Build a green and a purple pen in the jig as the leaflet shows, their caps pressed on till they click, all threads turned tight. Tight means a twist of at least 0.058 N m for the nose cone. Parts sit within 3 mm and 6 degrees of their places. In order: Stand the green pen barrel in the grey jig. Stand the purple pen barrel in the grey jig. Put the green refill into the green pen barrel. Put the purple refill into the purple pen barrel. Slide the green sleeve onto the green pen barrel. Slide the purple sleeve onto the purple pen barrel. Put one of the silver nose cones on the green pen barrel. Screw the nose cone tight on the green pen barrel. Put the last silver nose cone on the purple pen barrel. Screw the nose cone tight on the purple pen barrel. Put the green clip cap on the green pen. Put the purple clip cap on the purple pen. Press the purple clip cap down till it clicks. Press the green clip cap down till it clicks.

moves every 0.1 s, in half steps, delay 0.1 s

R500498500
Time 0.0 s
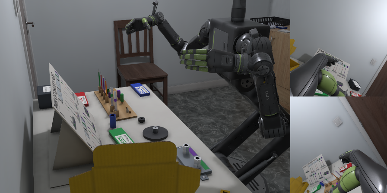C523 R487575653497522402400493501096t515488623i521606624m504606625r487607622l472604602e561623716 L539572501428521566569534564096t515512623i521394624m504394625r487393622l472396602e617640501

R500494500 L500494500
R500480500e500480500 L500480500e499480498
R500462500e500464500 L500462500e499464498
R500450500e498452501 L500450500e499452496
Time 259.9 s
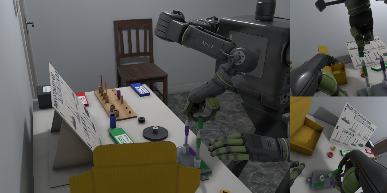C523 R538608448501600500402501518004t518533606i518559608m506545564r490542557l478542552e518546504 L553622427428562532570565531096t515512623i521394624m504394625r487393622l472396602e652639464

hold
hold
R498498507
R499498509
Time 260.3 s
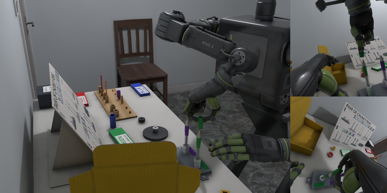C523 R538608449501600500402501518004t518533606i518559608m506545564r490542557l478542552e518546504 L553622427428562532570565531096t515512623i521394624m504394625r487393622l472396602e652639465

hold
hold
hold
R501502502500500504500
R501508502501500508500
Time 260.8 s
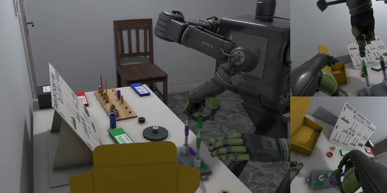C523 R538608449500600500402500518004t518533606i518559608m506545564r490542557l478542552e518546504 L553622427428562532570565531096t515512623i521394624m504394625r487393622l472396602e652639465

R501512502
R501514504e500522494
R501520504e494536496
R499526503e498532494
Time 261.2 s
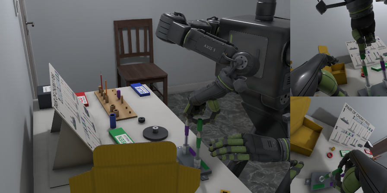C523 R538611449497600501402497518004t518533606i518559608m506545564r490542557l478542552e518550503 L553621427428562532570565531096t515512623i521394624m504394625r487393622l472396602e652639465

R499524503e500522496
R501518502
hold
hold
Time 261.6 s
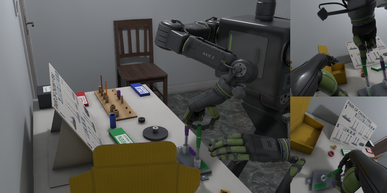C523 R538616449497600501402497518004t518533606i518559608m506545564r490542557l478542552e518554502 L553622427428562532570565531096t515512623i521394624m504394625r487393622l472396602e652639465

R501498504
hold
Rt500501500i501496498
Ri500498499
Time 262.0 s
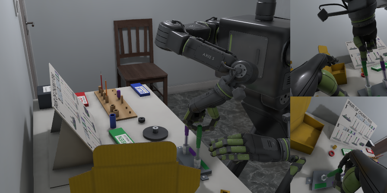C523 R538616449497600501402497518004t518533606i518559608m506545564r490542557l478542552e518554502 L553622427428562532570565531096t515512623i521394624m504394625r487393622l472396602e652639465

Rt500499500i500501500
Rt500496501i500503500
Rt500494501i500505500
Rt500493500i499507499m500499504r500499504l500500502
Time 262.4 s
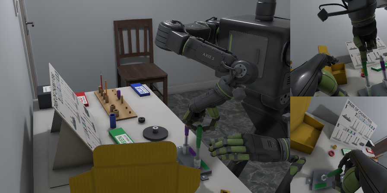C523 R538616449497600501402497518010t518529607i518562608m506545564r490542557l478542552e518553502 L553622427428562532570565531096t515512623i521394624m504394625r487393622l472396602e652639465

Rt500497499i499505500m500499507l500500503
Rt500500499m500499507l500498505
Rm500500505r500498504l500499503
Rm500500503
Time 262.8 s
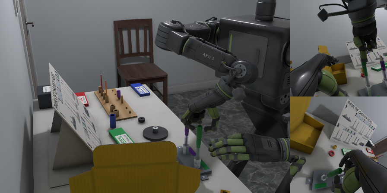C523 R538616449497600501402497518014t518526606i517567608m506543572r490541562l478540556e518554502 L553622427428562532570565531096t515512623i521394624m504394625r487393622l472396602e652639465

Rm500500502r500499503l500500502
Rr500500502
Rr500501502l501499503
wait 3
R500498500
hold
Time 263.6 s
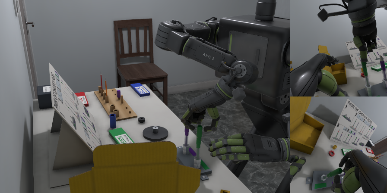C523 R538616449497600501402497518014t518527606i517567608m506543574r490540566l479539560e518554502 L553622427428562532570565531096t515512623i521394624m504394625r487393622l472396602e652639465

hold
hold
R498472505
R496446512501498502500
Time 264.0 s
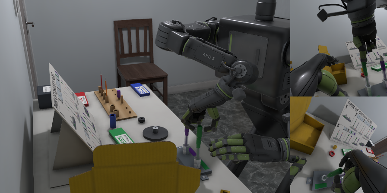C523 R538614449497600501402497518014t518527606i517567608m506543574r490540566l479539560e518553503 L553622427428562532570565531096t515512623i521394624m504394625r487393622l472396602e652639465

R485438533499490503500
R470448558500480500500
R453474581499468498500e434462582
R446498595499460498500e426468604
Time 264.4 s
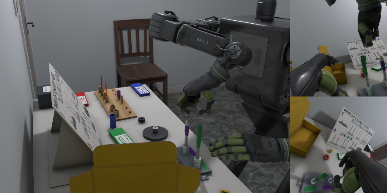C523 R532604459497600500400497504014t518527606i517567608m506543574r490540566l479539560e508545514 L553622427428562532570565531096t515512623i521394624m504394625r487393622l472396602e652639465

R445512604500452500500e424480624
R446514603502448499500
R446514603502446499500
R446512601502444499500
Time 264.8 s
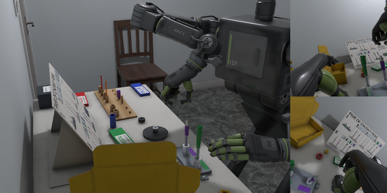C523 R520607481497600499406497467014t518527606i517567608m506543574r490540566l479539560e493543544 L553622427428562532570565531096t515512623i521394624m504394625r487393622l472396602e652639465

R444514597503442497500
R444512591502444495500e503528704
R447512588501446497500e528532703
R453510586499448498500e554538685
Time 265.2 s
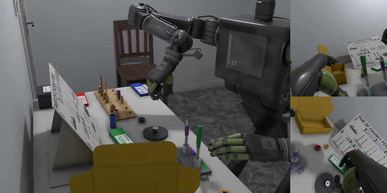C523 R508610500500600499427500431014t518527606i517567608m506543574r490540566l479539560e492549586 L553621427428562532570565531096t515512623i521394624m504394625r487393622l472396602e652639465

R459510579500450500500
R463508573500454500500
R466508570499456503500
R469508567499458503500
